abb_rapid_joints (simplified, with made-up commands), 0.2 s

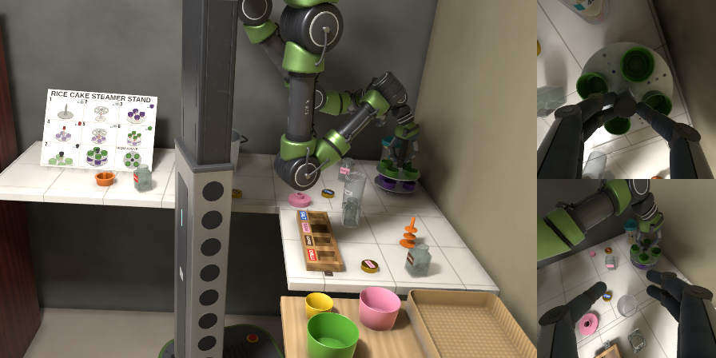R joints -6 -5 138 66 -108 69, 431 -20 1246, 54 55 -64, 72 -70 0, 54, tips 0 -36 145, 12 35 147, -12 35 146. L joints -6 33 62 29 -68 129, 702 112 1028, 0 2 -100, 63 -78 -2, 23, tips 0 20 144, 12 -20 146, -12 -19 146. Torso joints 817. Base. Camera -481 -1343 1708, 36 84 -41, 93 -36 8
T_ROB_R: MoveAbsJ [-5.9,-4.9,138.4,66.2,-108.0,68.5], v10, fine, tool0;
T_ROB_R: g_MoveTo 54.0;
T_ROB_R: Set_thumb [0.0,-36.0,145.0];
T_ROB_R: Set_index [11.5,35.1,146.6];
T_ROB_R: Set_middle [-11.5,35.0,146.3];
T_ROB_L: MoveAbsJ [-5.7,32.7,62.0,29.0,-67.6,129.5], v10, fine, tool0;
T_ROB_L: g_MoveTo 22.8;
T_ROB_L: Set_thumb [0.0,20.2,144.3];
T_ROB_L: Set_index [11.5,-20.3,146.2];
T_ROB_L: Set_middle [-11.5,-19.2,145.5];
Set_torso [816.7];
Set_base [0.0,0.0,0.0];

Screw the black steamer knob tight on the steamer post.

T_ROB_R: g_MoveTo 54.5;
T_ROB_R: Set_thumb [0.0,-36.3,145.1];
T_ROB_R: Set_index [11.5,34.8,146.6];
T_ROB_R: Set_middle [-11.5,34.7,146.3];
T_ROB_L: MoveAbsJ [-3.9,39.6,50.0,39.0,-82.1,98.5], v300, fine, tool0;
T_ROB_L: g_MoveTo 7.3;
T_ROB_L: Set_thumb [0.0,8.2,140.3];
T_ROB_L: Set_index [11.5,-11.3,143.2];
T_ROB_L: Set_middle [-11.5,-12.2,143.5];
